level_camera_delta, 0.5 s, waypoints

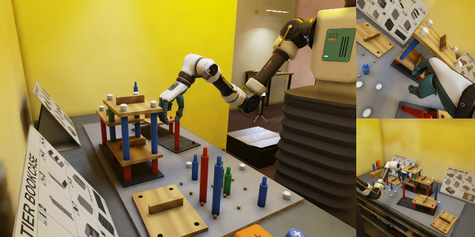R -20 266 844, 0 100 1, -87 1 -50, 30, tips 15 24 124, 24 69 125, 6 69 126, -10 40 66, -22 39 60. Base. Camera 450, 0 30 96, 100 -1 0

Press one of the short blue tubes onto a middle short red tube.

R585553377499453500501t500500500i500501500m500501500r500500500l500500500 B500500500
